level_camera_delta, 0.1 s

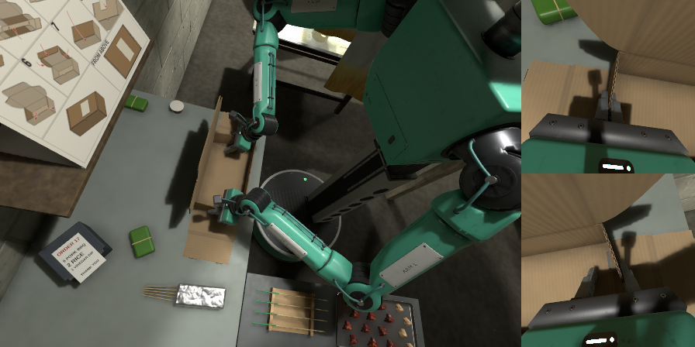R 66 850 515, -49 87 7, 15 0 99, 45. L 24 848 243, -57 82 9, 16 0 99, 3. Base. Camera 876, 20 88 42, 97 -23 0

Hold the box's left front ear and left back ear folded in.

R493486483498501489507 L500511497499499501497 B500500500
